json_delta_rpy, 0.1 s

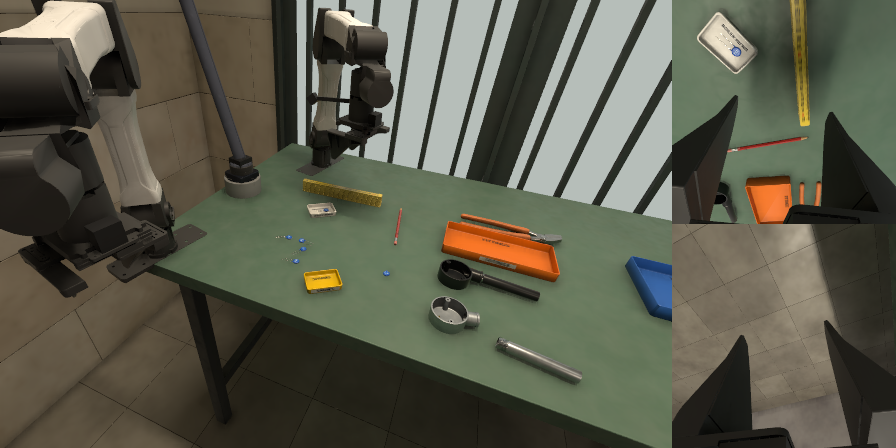R 243 -471 951, 3 0 -100, -1 100 0, 66. L 254 117 955, -1 3 -100, 6 100 3, 75. Camera 678 -584 1272, -44 71 -55, 83 55 6

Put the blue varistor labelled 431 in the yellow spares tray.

{"right": {"position": {"x": 1.3, "y": 22.9, "z": -2.0}, "rotation": {"roll": -0.2, "pitch": -0.4, "yaw": 2.3}, "grip": 0.78}, "left": {"position": {"x": 3.1, "y": 23.6, "z": 2.7}, "rotation": {"roll": -0.4, "pitch": -0.4, "yaw": 0.5}}}
